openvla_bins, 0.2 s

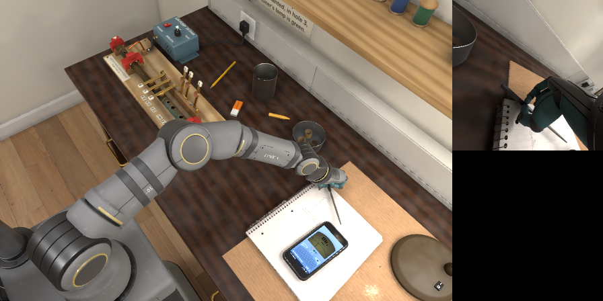R 292 105 989, 3 55 83, 100 -8 1, 0, tips 15 29 90, 16 45 92, 6 37 57. Base. Camera 884, 0 -56 -83

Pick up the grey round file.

128 123 120 128 128 128 0 128 129 127 128 126 127 128 128 129 128 128 128
